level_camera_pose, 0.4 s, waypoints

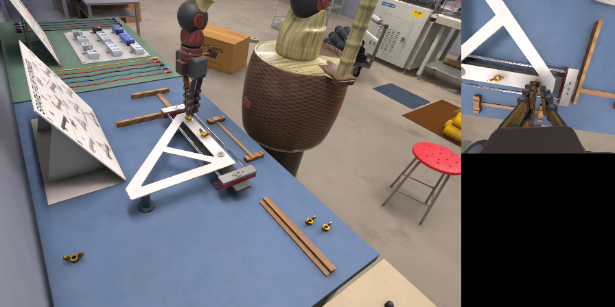R -79 493 835, 0 100 1, -72 -1 70, 10. Base. Camera 605, 7 63 78, 99 -11 0
R480623459500600501428499570010 B500500500

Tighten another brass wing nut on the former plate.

R480623457500600500428500570027
